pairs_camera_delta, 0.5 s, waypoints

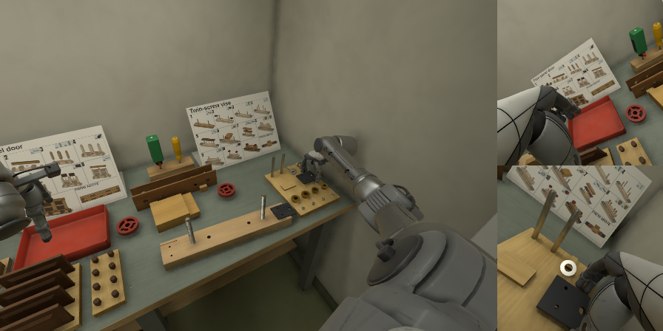R 267 39 1046, 0 78 62, -48 -55 69, 65, tips 12 10 134, 26 91 135, 7 92 135, -11 44 71. L -443 110 529, 0 79 62, 63 48 -61, 104, tips 9 10 133, 25 -112 135, 7 -113 135, -11 -113 131. Base. Head -39 38. Camera 1521, 0 -78 -62

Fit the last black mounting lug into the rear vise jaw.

R: position x=+0 y=+3 z=+2 rotation rx=+0.1 ry=+0.1 rz=-0.1 grip=-2 thumb thumb_x=+0 thumb_y=+2 thumb_z=-1 index index_x=+0 index_y=-2 index_z=+0 middle middle_x=+0 middle_y=-2 middle_z=+0 ring ring_x=-1 ring_y=+0 ring_z=+0 | L: position x=+0 y=+0 z=+0 | base forward=+0 left=+0 turn_left=+0.0 | head pan=+0.1 tilt=+0.0
